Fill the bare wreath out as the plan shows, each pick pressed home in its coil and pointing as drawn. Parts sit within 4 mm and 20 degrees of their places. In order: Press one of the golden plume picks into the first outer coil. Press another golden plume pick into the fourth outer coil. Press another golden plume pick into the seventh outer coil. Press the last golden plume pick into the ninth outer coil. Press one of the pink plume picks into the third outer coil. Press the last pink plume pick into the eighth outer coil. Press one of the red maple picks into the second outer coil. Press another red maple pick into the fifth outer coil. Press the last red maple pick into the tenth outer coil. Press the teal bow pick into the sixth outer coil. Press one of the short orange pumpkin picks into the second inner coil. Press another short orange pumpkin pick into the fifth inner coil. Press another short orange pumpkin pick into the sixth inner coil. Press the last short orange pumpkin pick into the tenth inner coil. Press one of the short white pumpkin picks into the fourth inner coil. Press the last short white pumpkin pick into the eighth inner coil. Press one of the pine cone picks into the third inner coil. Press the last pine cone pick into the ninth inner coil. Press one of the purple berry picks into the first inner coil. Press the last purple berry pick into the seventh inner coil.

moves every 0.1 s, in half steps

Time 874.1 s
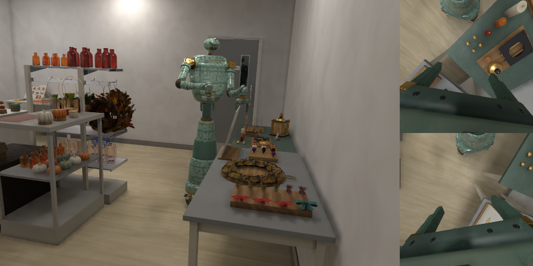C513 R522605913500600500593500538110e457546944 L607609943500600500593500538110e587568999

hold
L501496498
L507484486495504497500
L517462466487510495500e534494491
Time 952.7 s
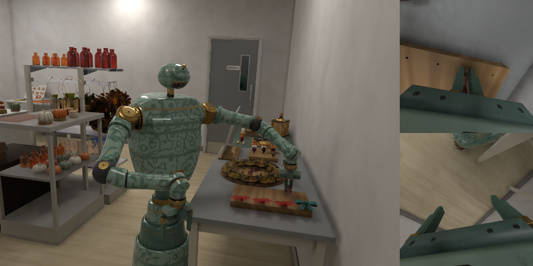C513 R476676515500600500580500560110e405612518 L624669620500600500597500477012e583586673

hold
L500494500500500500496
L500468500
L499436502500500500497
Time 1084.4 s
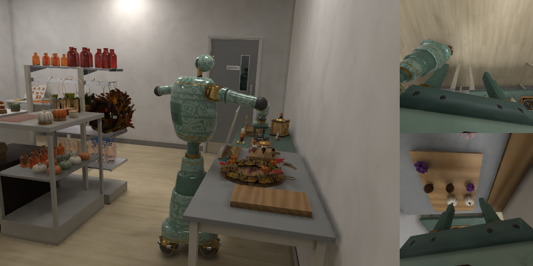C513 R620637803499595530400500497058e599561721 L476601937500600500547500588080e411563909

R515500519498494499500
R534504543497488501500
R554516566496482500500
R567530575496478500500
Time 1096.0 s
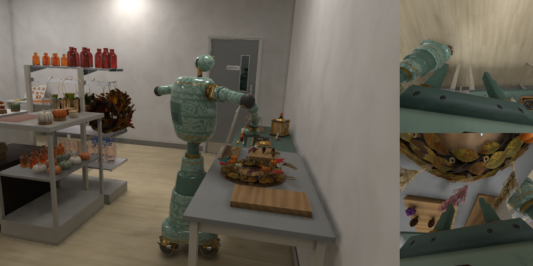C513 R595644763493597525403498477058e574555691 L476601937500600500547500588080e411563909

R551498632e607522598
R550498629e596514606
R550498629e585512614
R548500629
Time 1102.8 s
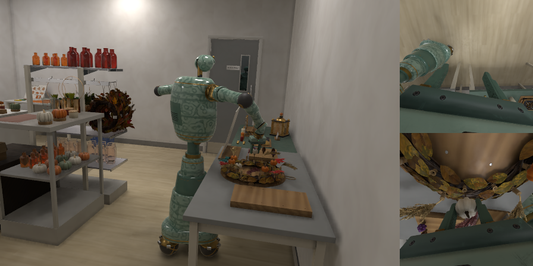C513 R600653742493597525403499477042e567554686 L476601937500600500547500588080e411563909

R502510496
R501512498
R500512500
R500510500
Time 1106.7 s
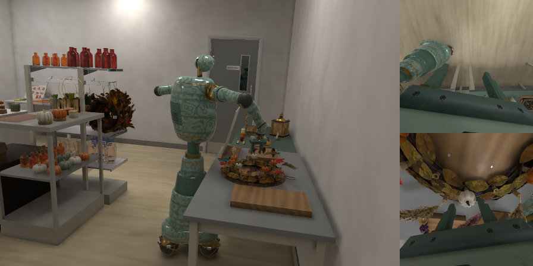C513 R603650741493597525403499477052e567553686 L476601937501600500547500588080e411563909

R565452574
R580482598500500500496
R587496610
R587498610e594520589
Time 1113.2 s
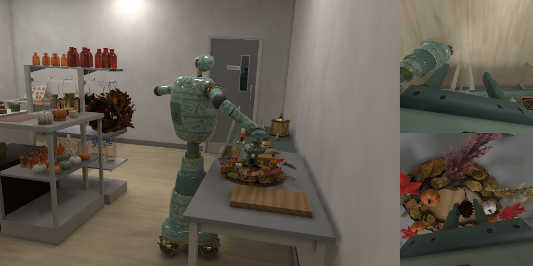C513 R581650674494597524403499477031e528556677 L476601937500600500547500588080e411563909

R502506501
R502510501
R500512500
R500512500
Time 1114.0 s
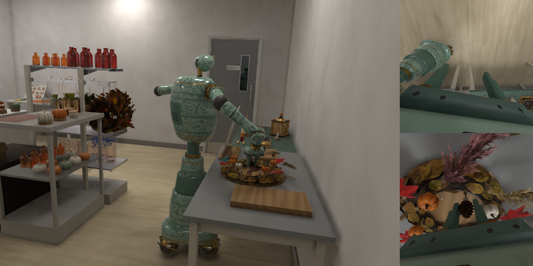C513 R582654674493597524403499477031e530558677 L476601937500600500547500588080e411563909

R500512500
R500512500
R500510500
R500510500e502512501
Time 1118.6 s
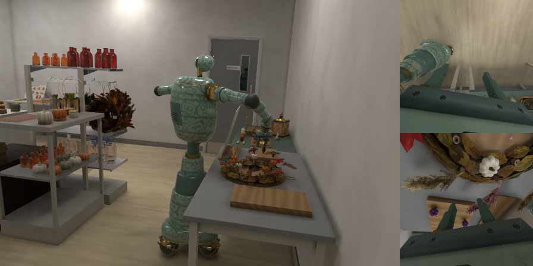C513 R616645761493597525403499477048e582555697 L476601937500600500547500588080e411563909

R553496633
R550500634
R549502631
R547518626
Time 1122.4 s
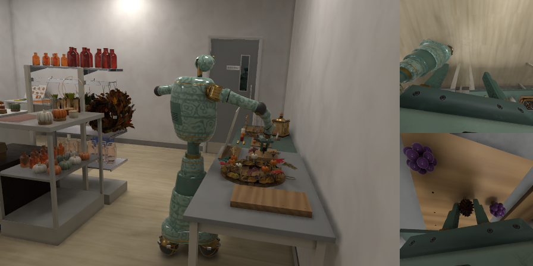C513 R633667808493597525403499477031e604572745 L476601937500600500547500588080e411563909

hold
R500482500500500500490
R500454500500500500490
R500420496500500500490e507446470
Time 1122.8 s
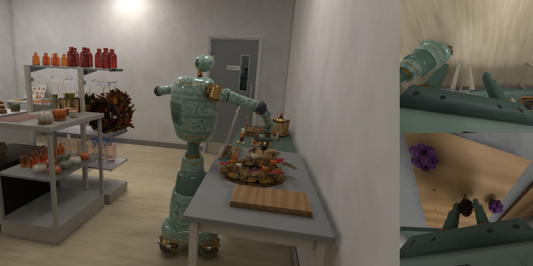C513 R633663808493597525403499477031e604570743 L476601937500600500547500588080e411563909

R497392489e506430458
R492386467e496430437
R486400432e482440414
R480426400
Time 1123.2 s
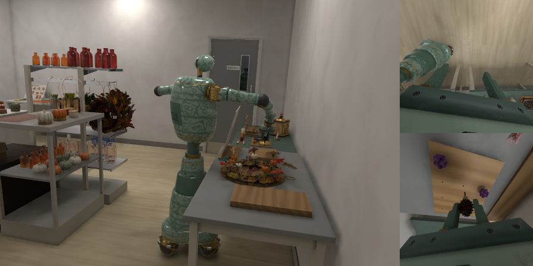C513 R632641801494597525403500478031e604556730 L476601937500600500547500588080e411563909

R477454380
R475478370
R474492367
R475498365
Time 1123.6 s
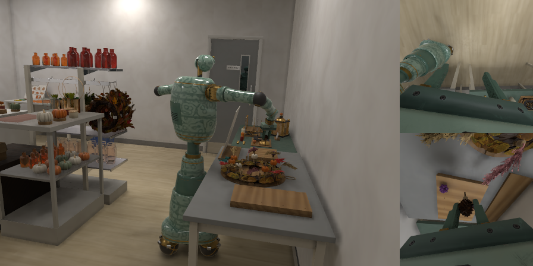C513 R627635775494597525403499478031e592553707 L476601937501600500547500588080e411563909

R474500367
R475502365
R476506368500500500500
R477524375
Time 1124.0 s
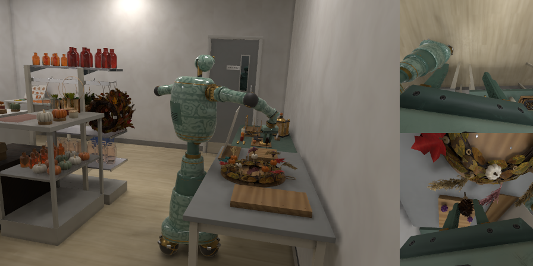C513 R622635748493596525403499477031e575553691 L476601937501600500547500588080e411563909

R479550392
R485568420
R493570456
R498554483
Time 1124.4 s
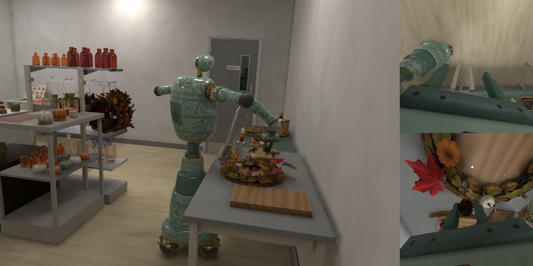C513 R619647731493596526403499477031e570554688 L476601937501600500547500588080e411563909

R500524496
R501504498
hold
hold
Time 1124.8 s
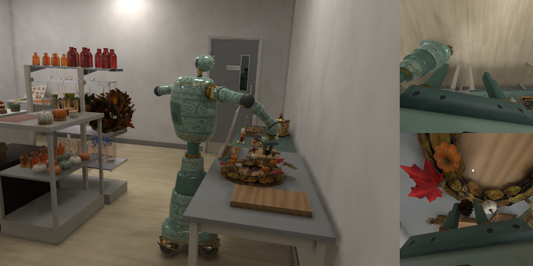C513 R619651730493597525403499477031e571554689 L476601937500600500547500588080e411563909

R499502502
R499506502
R497510501
R498512499
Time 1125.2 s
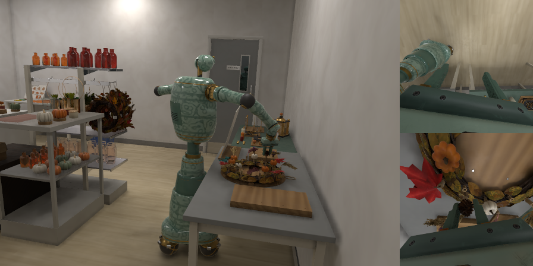C513 R618652730493597525403499477031e572555689 L476601937500600500547500588080e411563909

R500512500
R500510500
R500510500
R500512500
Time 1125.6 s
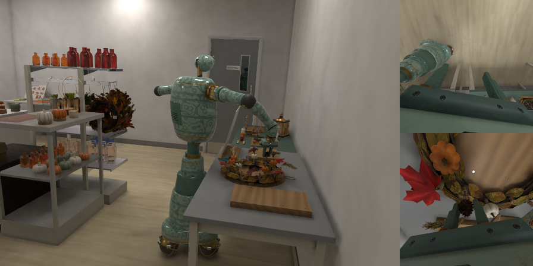C513 R619655730493597525403499477031e573555690 L476601937500600500547500588080e411563909

R500512500
R500510500
R500510500
R500512500
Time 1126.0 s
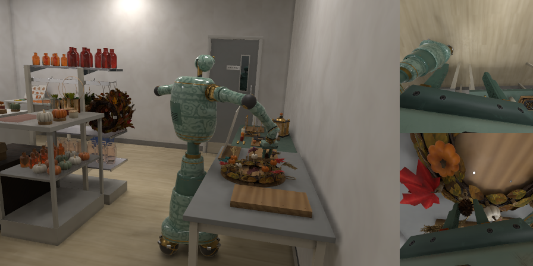C513 R619657730493597525403499477031e574556691 L476601937500600500547500588080e411563909

R500512500
R500510500
R500510500
R500512500
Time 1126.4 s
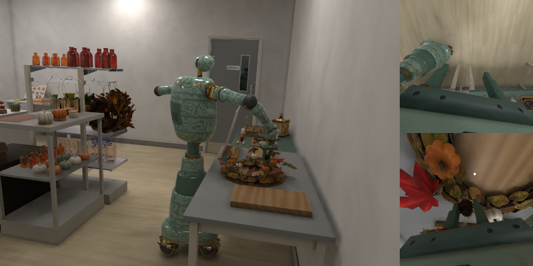C513 R619660730493597525403499477031e576556692 L476601937500600500547500588080e411563909

R500512500
R500512500
R500514500
R500518500
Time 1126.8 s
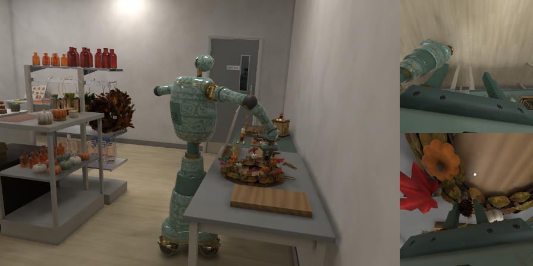C513 R619661730494597525403499478031e577557693 L476601937501600500547500588080e411563909

R503502499
R500500500
R500500500
hold
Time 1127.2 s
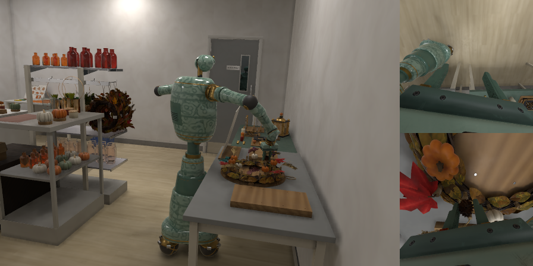C513 R619661730494597525402500478031e576557692 L476601937500600500547500588080e411563909

hold
hold
R498496499
R498494499
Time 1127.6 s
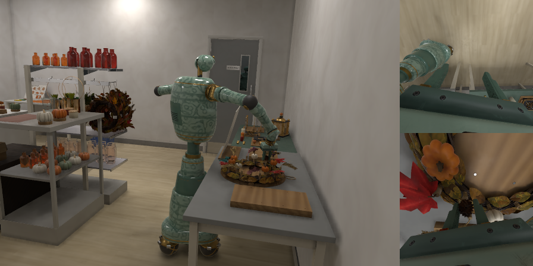C513 R619661730494597525403500478031e576557692 L476601937500600500547500588080e411563909

hold
R500494500
hold
hold
hold
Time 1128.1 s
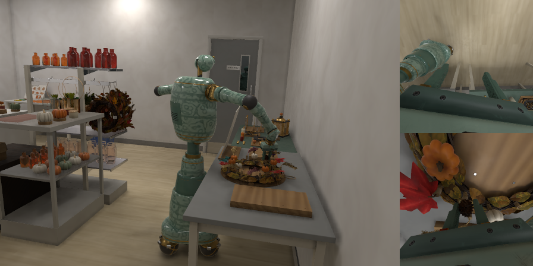C513 R619660730494596526403500478031e576557692 L476601937500600500547500588080e411563909

R498498499499498502511
hold
hold
hold
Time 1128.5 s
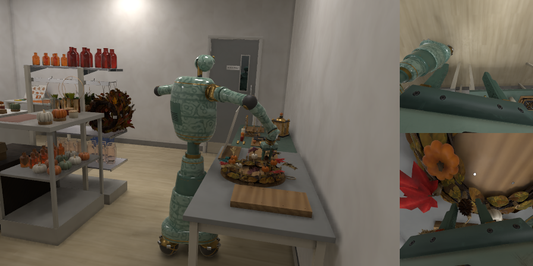C513 R619660730493597525403499477042e576557692 L476601937500600500547500588080e411563909

R500500500
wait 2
R502468492
R506438489
R516422513496492498500
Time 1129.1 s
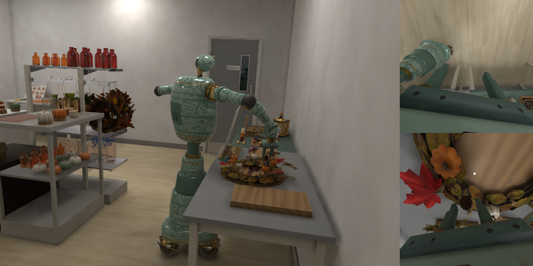C513 R619654729493597525403499477042e573555690 L477601937500600500547500588080e411563909

R529430549492484498500
R544456588488476496500
R555484612487470495506
R558500622485466494500
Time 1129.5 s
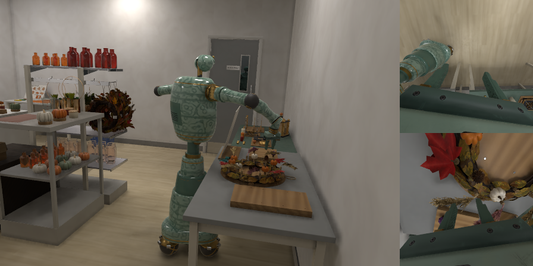C513 R627644744492598517408499462048e581555696 L476601937500600500547500588080e411563909

R558500622486468493500e592506601
R560498623487468491500
R560502619488468489500
R556520614488468489500
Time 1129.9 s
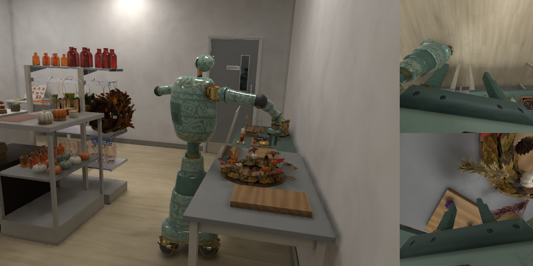C513 R640645770495600505419499441048e599557719 L476601937500600500547500588080e411563909

R550540603489472490500
R534556569495482493500
R515560532497492496500
R505540507
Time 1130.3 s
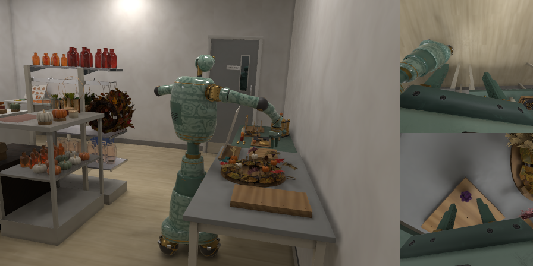C513 R648655786499600499428499430048e605565739 L477601937500600500547500588080e411563909

R501516498
R501502498501500498500
hold
R499504497
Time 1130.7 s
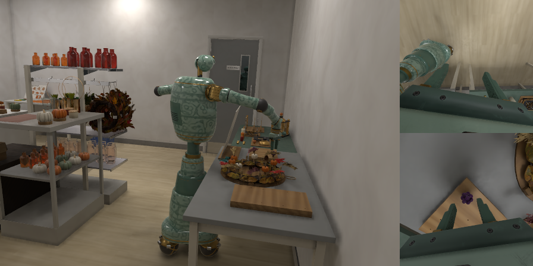C513 R648657786500600499429499430048e605566740 L476601937500600500547500588080e411563909

R500520496
R500536496
R499544497e496520516
R498540499
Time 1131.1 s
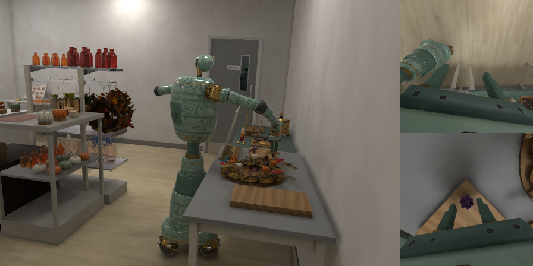C513 R648663785500600499429499430048e604570742 L476601937500600500547500588080e411563909

R500530500
R500520500
R500510500
hold
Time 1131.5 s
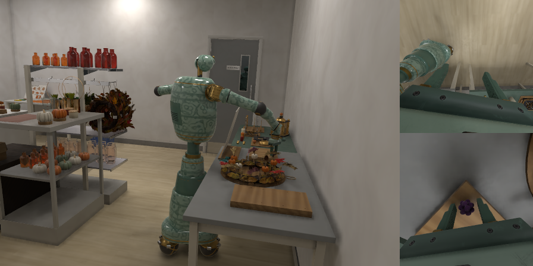C513 R648668785500600499429499430048e604573744 L476601937500600500547500588080e411563909

hold
hold
R501498498500500500478
hold
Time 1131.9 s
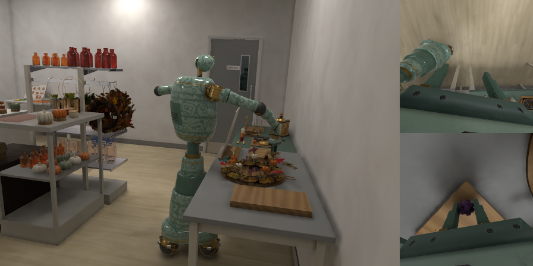C513 R648668785500600499429499430032e604573744 L476601937500600500547500588080e411563909

hold
R498500499
R498482499500500500490
R498450499500500500490
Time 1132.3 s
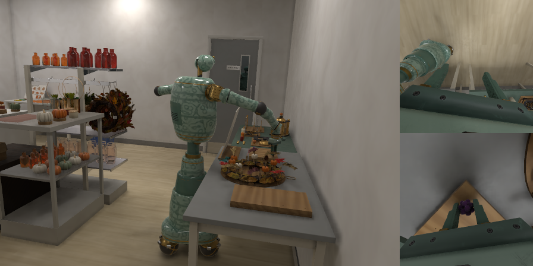C513 R648666785500600499429499430031e604572743 L476601937500600500547500588080e411563909

R498412495501500498490
R496384487e502428445
R489382460e492426428
R477400423
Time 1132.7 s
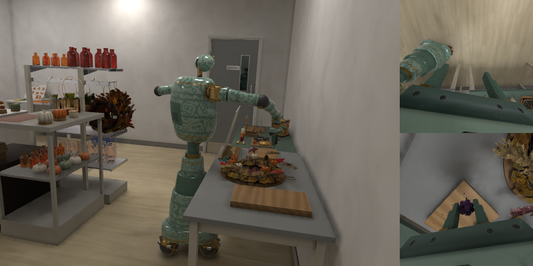C513 R646643780501600500429501430031e604559732 L476601937500600500547500588080e411563909

R468432389
R463462371
R460482364
R460492364
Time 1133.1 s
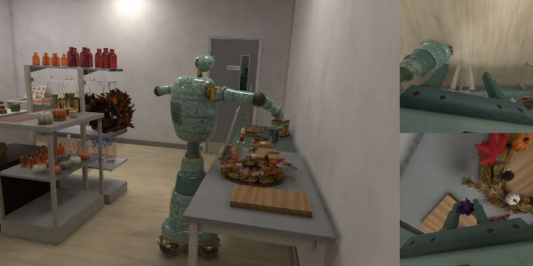C513 R639636753501600500429501430031e593553709 L476601937501600500547500588080e411563909

R461498363
R459502362
R459502362
R460500364499500502500
